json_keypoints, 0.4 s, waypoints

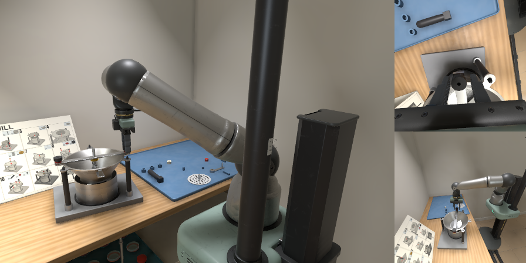R 555 123 200, 0 0 -100, -97 24 0, 37. Base. Camera -352 550 567, 72 -63 -29, -65 -76 2
{"arm": {"points": [554.8, 122.4, 320.2, 582.6, 115.7, 200.2, 526.9, 129.4, 200.2]}, "base": [0.0, 0.0, 0.000]}

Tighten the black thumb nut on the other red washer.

{"arm": {"points": [555.6, 123.4, 320.1, 578.0, 140.0, 200.0, 532.2, 105.6, 200.3]}, "base": [0.0, 0.1, 0.000]}
